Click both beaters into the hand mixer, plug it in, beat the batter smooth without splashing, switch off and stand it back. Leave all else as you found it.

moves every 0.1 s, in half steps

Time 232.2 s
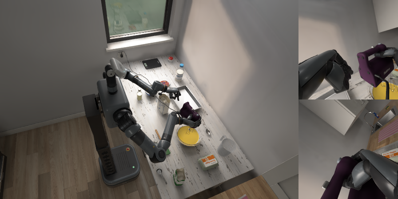C552 R617797446580498561561506421027t516518624i525563623m506560624r484582621e530782359 L579796487551579465414547480000t523457581i523453624m506456575r487459567e462789553

R496446500r497493500e509478491
R497458501r497493500e507482494
R498478499r497493500e504490497
Rr497493500e501496498
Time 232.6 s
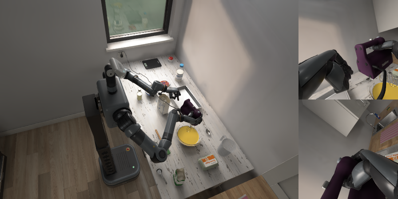C552 R617789446580498561561506421027t516518624i525563623m506560624r484582621e531779358 L579795487551579465414547480000t523457581i523453624m506456575r487459567e462788553

Rr497493500
Rr497493500
Rr497493500 L496498500
Rr497493500
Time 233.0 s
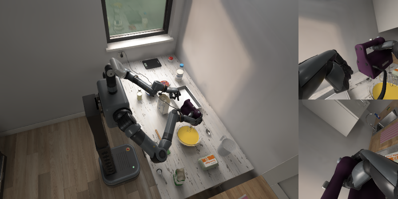C552 R617789446580498561561506421027t516518624i525563623m506560624r484582621e531779357 L579796487551579465414547480000t523457581i523453624m506456575r487459567e462788553

Rr497493500 L495498502
Rr497493500
Rr497493500 L496498500
R496494500r497493500
Rr497493500
